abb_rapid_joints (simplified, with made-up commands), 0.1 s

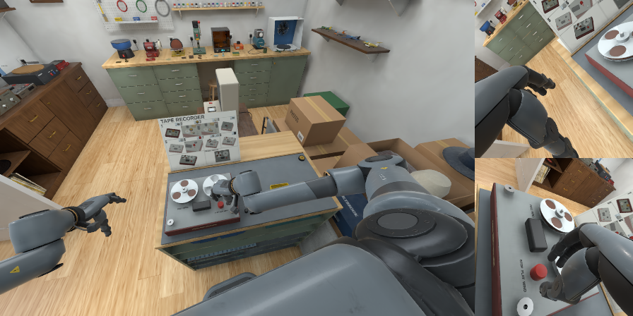R joints 35 61 -79 123 17 -42 50, 441 -71 126, 1 -1 -100, 74 68 0, 35, tips 17 21 124, 26 73 124, 6 73 124, -13 40 67. L joints 47 98 -91 125 18 -24 78, 480 319 189, 0 0 -100, -98 20 0, 96, tips 17 13 122, 29 -106 123, 6 -107 125, -18 -107 121. Torso joints 832. Base. Head -19 49. Camera 124 -26 754, 62 -22 -75, -33 -94 0
T_ROB_R: MoveAbsJ [35.4,61.0,-79.0,122.6,17.1,-41.8,50.1], v10, fine, tool0;
T_ROB_R: g_MoveTo 35.1;
T_ROB_R: Set_thumb [16.7,21.0,123.6];
T_ROB_R: Set_index [25.9,72.6,124.3];
T_ROB_R: Set_middle [5.6,72.6,124.3];
T_ROB_R: Set_ring [-13.1,40.1,66.7];
T_ROB_L: MoveAbsJ [47.4,98.3,-91.0,125.0,17.5,-24.1,78.2], v10, fine, tool0;
T_ROB_L: g_MoveTo 96.0;
T_ROB_L: Set_thumb [16.9,12.7,121.9];
T_ROB_L: Set_index [29.1,-106.0,123.5];
T_ROB_L: Set_middle [5.6,-107.0,124.6];
T_ROB_L: Set_ring [-18.0,-107.0,121.0];
Set_torso [832.0];
Set_base [0.0,0.0,0.0];
Set_head [-19.5,48.6];

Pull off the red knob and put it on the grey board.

T_ROB_R: MoveAbsJ [37.6,59.3,-80.9,120.1,19.6,-39.1,46.2], v100, fine, tool0;
T_ROB_R: g_MoveTo 35.2;
T_ROB_R: Set_thumb [16.6,21.2,123.6];
T_ROB_R: Set_index [26.4,73.3,124.1];
T_ROB_R: Set_middle [5.6,72.7,124.3];
T_ROB_R: Set_ring [-13.2,40.1,66.8];
T_ROB_L: MoveAbsJ [47.3,98.3,-90.9,125.0,17.4,-24.0,78.3], v10, fine, tool0;
T_ROB_L: Set_thumb [16.8,12.6,122.0];
T_ROB_L: Set_middle [5.6,-106.9,124.6];
